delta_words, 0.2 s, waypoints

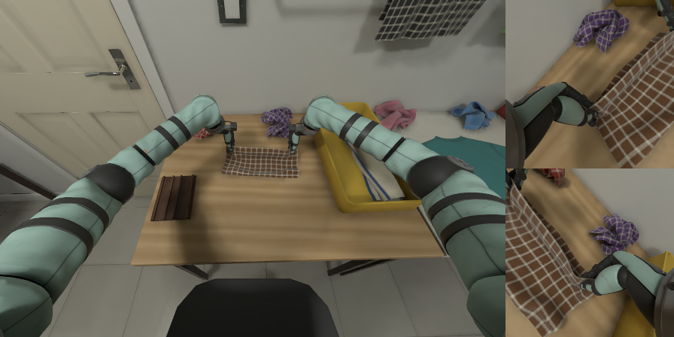R 144 506 452, -9 94 -34, -18 32 93, 0, tips 13 36 104, 18 41 105, 3 37 105. L -82 505 458, 12 93 -34, -19 -32 -93, 0, tips 13 -43 102, 19 -45 106, 4 -30 100. Base. Head 0 46. Camera 550, 0 81 59, 100 0 0

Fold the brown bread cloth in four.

R right 1 down 13 away 5 tipnear 1 tipright 1t505533479i496476486m502489493 L down 13 away 6 tipnear 1 open 1t504475483i496527485m501503497 B500500500
